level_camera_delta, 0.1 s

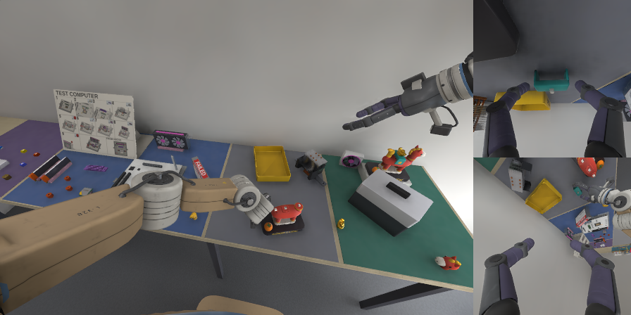R 291 253 382, -47 74 48, -72 -1 -69, 60, tips 0 -38 146, 0 38 147. L 60 628 406, 2 77 64, -100 0 3, 76, tips 0 47 146, 0 -46 147. Base. Camera 659, 0 71 71, 100 0 0

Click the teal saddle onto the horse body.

R500500500500500500501t500499500i500500500 L500502501500500500499t500500500i500499500
